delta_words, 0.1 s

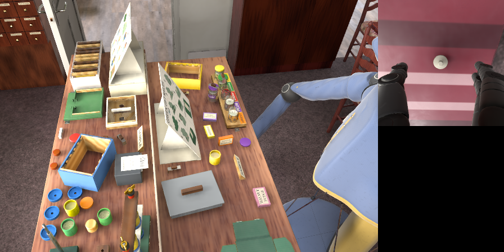R 363 1893 1325, 0 100 1, 99 -1 11, 152, tips 0 -91 177, 15 90 179, -15 90 179. Base. Camera 1956, 0 72 70, 100 0 0

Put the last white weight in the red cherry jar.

Rt500506500i500494500m500494500 B500500500
